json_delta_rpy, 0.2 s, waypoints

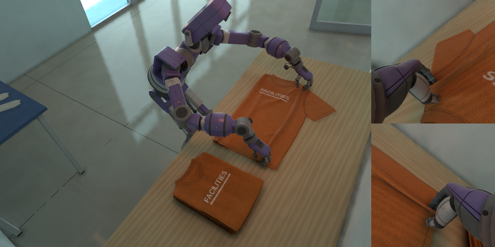R 690 -304 16, 0 0 -100, 100 1 0, 28, tips 15 23 124, 21 65 125, 4 65 125, -12 64 121. L 687 308 16, 0 0 -100, -100 0 0, 26, tips 15 -23 125, 21 -65 125, 4 -63 126, -13 -65 121. Base. Camera 899 -1063 1134, -44 50 -74, 82 57 -10

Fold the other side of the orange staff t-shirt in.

{"right": {"position": {"x": -2.5, "y": 0.0, "z": -4.1}, "rotation": {"roll": -0.1, "pitch": 0.2, "yaw": 0.0}, "grip": 0.20, "thumb": {"thumb_x": 0.0, "thumb_y": 5.0, "thumb_z": 0.0}, "index": {"index_x": 0.0, "index_y": -5.0, "index_z": 0.0}, "middle": {"middle_x": 0.0, "middle_y": -4.0, "middle_z": 1.0}, "ring": {"ring_x": 0.0, "ring_y": -4.0, "ring_z": 0.0}}, "left": {"position": {"x": -2.3, "y": 0.2, "z": -3.0}, "rotation": {"roll": 0.0, "pitch": 0.1, "yaw": 0.0}, "grip": 0.16, "thumb": {"thumb_x": 0.0, "thumb_y": -7.0, "thumb_z": 0.0}, "index": {"index_x": 0.0, "index_y": 5.0, "index_z": 0.0}, "middle": {"middle_x": 0.0, "middle_y": 5.0, "middle_z": 0.0}, "ring": {"ring_x": 0.0, "ring_y": 4.0, "ring_z": 0.0}}}
